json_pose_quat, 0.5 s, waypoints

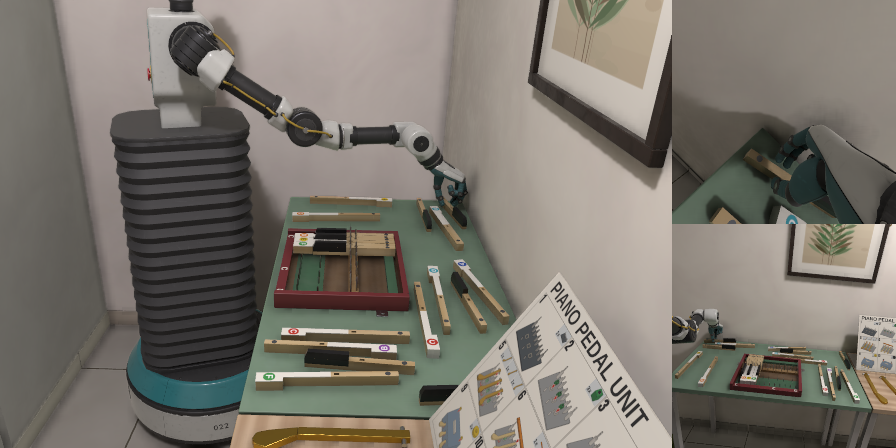R 692 -328 26, 4 0 -100, 99 -12 4, 19, tips 15 30 125, 24 64 126, 6 64 126, -10 41 66, -22 39 60. Base. Camera -83 -1725 665, 27 87 -42, 96 -29 2
{"arm": {"position": [0.692, -0.328, 0.026], "rotation": [0.014, 0.747, 0.664, 0.013], "gripper": 0.019, "thumb": [0.015, 0.030, 0.125], "index": [0.024, 0.064, 0.126], "middle": [0.006, 0.064, 0.126], "ring": [-0.010, 0.041, 0.066], "little": [-0.022, 0.039, 0.060]}, "base": [0.000, 0.000, 0.000]}

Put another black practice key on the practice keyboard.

{"arm": {"position": [0.692, -0.328, 0.017], "rotation": [0.015, 0.747, 0.664, 0.013], "thumb": [0.015, 0.031, 0.125], "ring": [-0.010, 0.040, 0.065], "little": [-0.021, 0.039, 0.060]}}
